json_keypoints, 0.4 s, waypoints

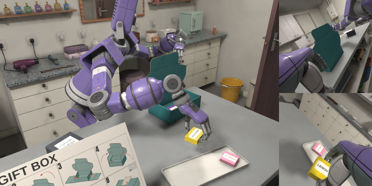R 536 -484 934, 0 0 -100, 90 -43 0, 47, tips 16 15 125, 21 77 125, 4 77 125, -12 76 122. L 420 199 997, -11 -38 -92, -10 92 -37, 51, tips 15 -14 125, 21 -80 125, 4 -80 125, -13 -80 122. Base. Camera 467 -1228 1467, -18 88 -44, 98 19 -3
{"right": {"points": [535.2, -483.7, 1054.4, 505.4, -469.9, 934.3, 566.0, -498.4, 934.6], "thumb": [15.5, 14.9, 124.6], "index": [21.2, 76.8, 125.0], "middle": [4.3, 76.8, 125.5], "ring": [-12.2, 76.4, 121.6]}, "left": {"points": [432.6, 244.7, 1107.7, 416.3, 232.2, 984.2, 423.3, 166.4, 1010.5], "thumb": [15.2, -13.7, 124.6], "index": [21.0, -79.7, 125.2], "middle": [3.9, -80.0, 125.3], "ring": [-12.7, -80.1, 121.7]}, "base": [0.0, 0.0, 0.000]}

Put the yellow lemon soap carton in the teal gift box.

{"right": {"points": [510.9, -387.0, 1065.4, 485.0, -387.4, 945.4, 536.8, -386.5, 945.4], "thumb": [15.4, 27.7, 122.4], "index": [21.0, 69.9, 124.1], "middle": [4.4, 73.4, 125.0], "ring": [-12.8, 75.0, 121.9]}, "left": {"points": [432.6, 244.7, 1108.0, 416.4, 232.1, 984.5, 423.3, 166.5, 1010.7], "thumb": [14.7, -13.6, 124.1], "index": [21.0, -80.2, 125.2], "middle": [4.1, -80.6, 125.3], "ring": [-12.7, -79.9, 121.7]}, "base": [0.1, 0.1, 0.000]}
